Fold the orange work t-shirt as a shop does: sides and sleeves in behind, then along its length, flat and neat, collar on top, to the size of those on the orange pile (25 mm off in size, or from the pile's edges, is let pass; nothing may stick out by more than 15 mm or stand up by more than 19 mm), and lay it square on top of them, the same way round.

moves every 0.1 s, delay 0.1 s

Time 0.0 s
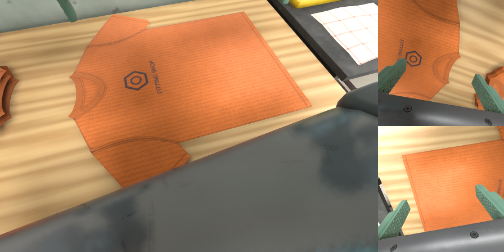C563 R547539328500600501407500463110e612487285 L441543312501600500407501464110e393501251 E479563

hold
E509499
E532497
E565493
E597489
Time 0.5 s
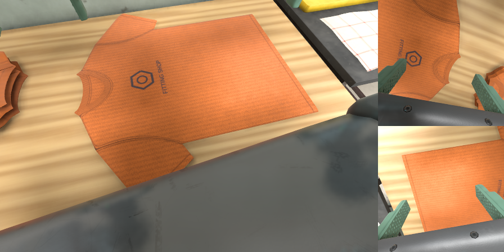C563 R554540324500600501405500470110e616487277 L447543315501600500404501471110e395501259 E483563

E622487
E633486
E631486
E615488
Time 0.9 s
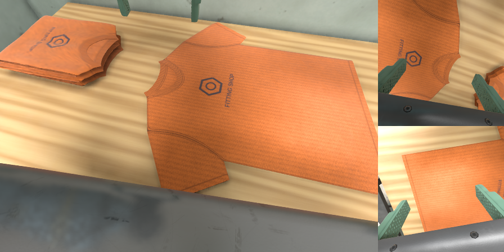C560 R591541284500600501402500521110e621488212 L494544329501600500403501523110e421502306 E513560

E586491
E551494
hold
hold
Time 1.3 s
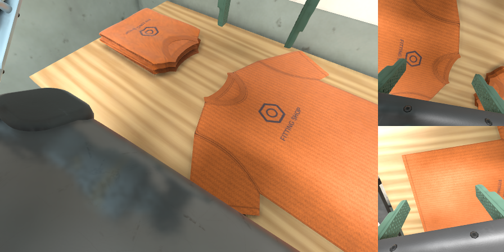C557 R603541247501600501416500555110e606489170 L528545324500600500417501556110e452502328 E534557

hold
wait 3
R500499500 L500499500
R500494500e498493499 L500494500e502506504
R500486499e496484498 L500485499e505508507
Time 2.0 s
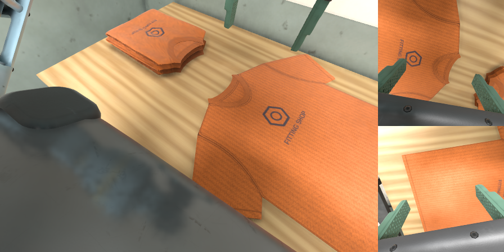C557 R603541245501600501417500556110e605489168 L530545323500600500418501557110e453502329 E534557

R499479499501500499500e494476498 L500478500501500499500e505503506
R499474500e493473498 L500474500e506496503
R499472500e494473499 L499473499e506492500
R500475499e495474499 L499475499e505489498
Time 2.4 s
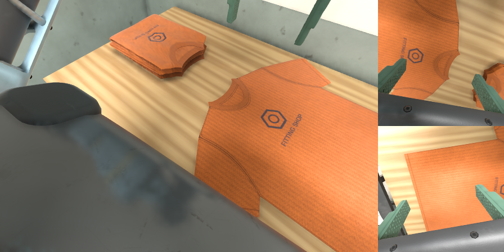C557 R605540247502600502417500556110e604487169 L531543325502600500418501557110e457511333 E534557

R500478499e495475499 L500477500501500500500e503487497
R500481500e496476499 L500481500e502487497
R500482500e496476500 L500482500e502486496
R501482501e496476500 L501482500e502487495
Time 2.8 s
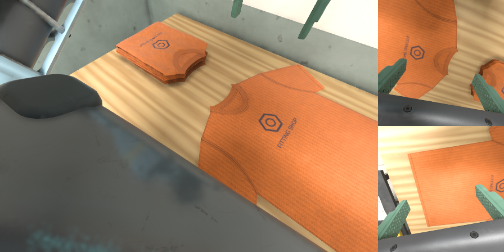C557 R607540251501600501417500556110e604487173 L534543329501600501418501557110e461516336 E534557

R501486501e497477501 L501487501499500501500e502490495
R501494501e498481503 Le502495496
R501501501499500501500 L501503502499500501500
R501503501
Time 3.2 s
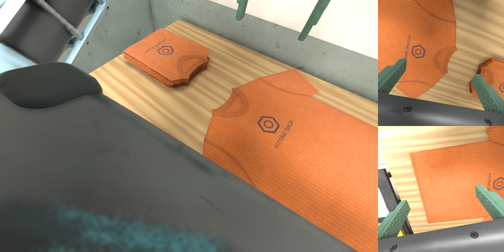C557 R611544256501600502417500556110e606487178 L537548334501600500418501557110e465522339 E534557

hold
hold
R499498499
B501499500
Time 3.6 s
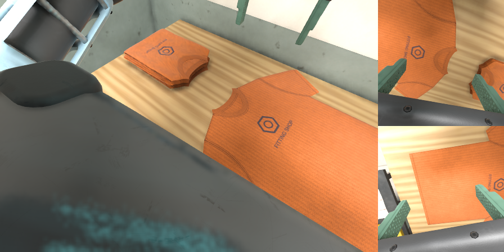C557 R611546257500600500417500556110e607487179 L538550335500600499418500557110e466523339 E534557

B507494498
B517487494
B526480491
B533475489
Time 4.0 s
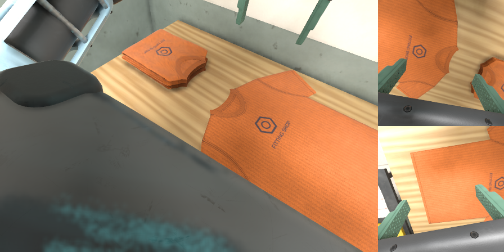C557 R611545256501600501417500556110e608487180 L538549335501600500418501557110e467523340 E535557

B538470488
B542467487
B542467486
B540469486
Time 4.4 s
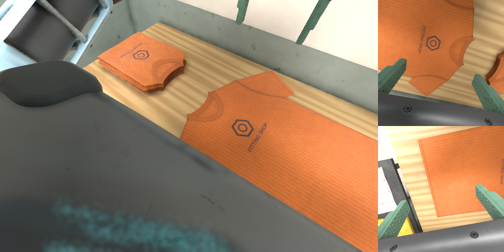C557 R611545256500600501417500556110e607487179 L538549335500600500418500557110e466523339 E534557

B535473488
B529477490
B521483493
B512491496
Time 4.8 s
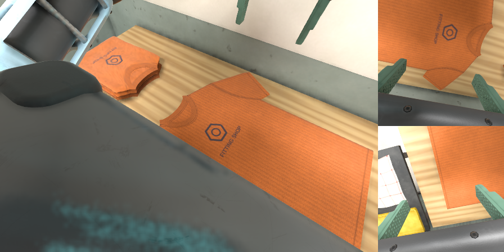C557 R611546256500600501417500556110e606487179 L537549335500600499418500557110e465523339 E534557

R497499499
hold
hold
hold
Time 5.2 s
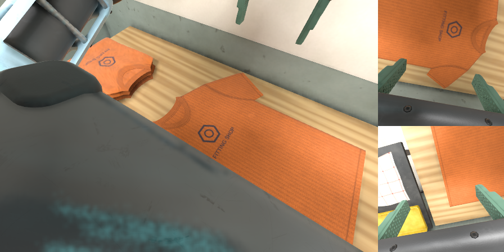C557 R611545256500600501417500556110e607487179 L538549335500600500418500557110e466523339 E534557

hold
hold
hold
hold
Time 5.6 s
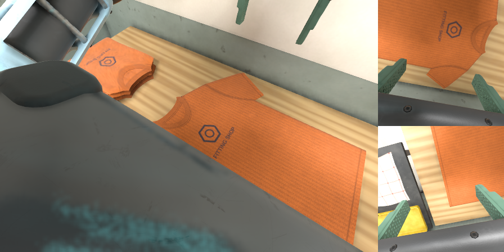C557 R611546256500600501417500556110e606487179 L538549335500600500418500557110e465523339 E534557

hold
hold
E494500
E473500
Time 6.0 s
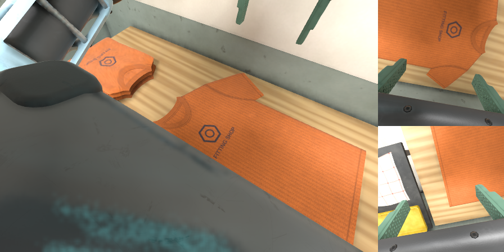C557 R611545256500600501417500556110e607487179 L538549335500600500418500557110e466523339 E534557

E442500
E411500
E395500
E398500
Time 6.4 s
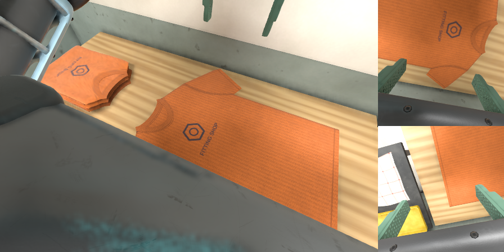C557 R604545279500600501408500538110e615487202 L516549340500600500408500539110e445523330 E523557

E421500
E453500
hold
hold
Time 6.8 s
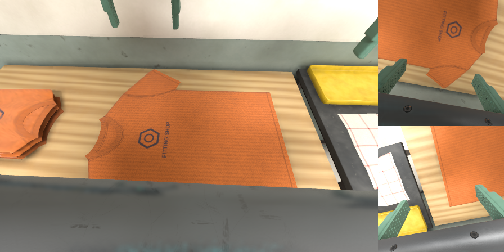C557 R580545314500600501400500502110e618487247 L476549340500600500400500503110e413523304 E501557

hold
hold
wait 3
L501500500500500499500
L504501499499500497500
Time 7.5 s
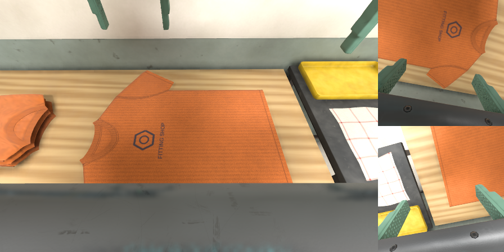C557 R578545316500600501400500499110e618487250 L473549339500600500400500500110e411523302 E500557

L507502497498500495500
L510503496498500494500e498502500
L513503496497500492500e497501499
L516502494496499489500e495504499
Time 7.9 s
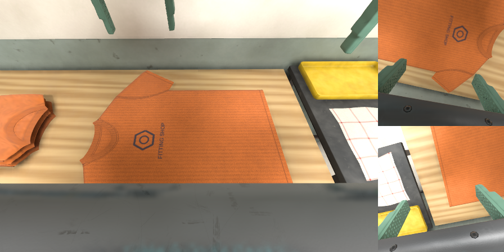C557 R578545316500600501400500499110e618487250 L477550338508600497400508500110e411524302 E500557

L519501493495498487500e495507500
L521501492493498485500e496509501
L523498491492498483500e493509499
L526494489491497481500e493508499
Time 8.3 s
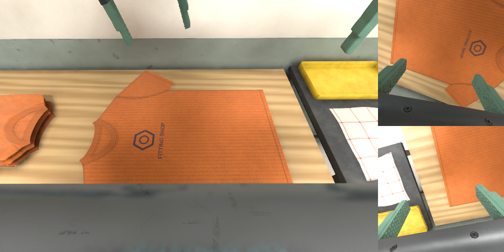C557 R578545316500600501400500499110e618487250 L485550334529595489404529496110e409527302 E500557

L527492488490496479500e493512500
L527487489489495478500e492512499
L527481490487493477500e491510498
L526477491484492476500e491512498
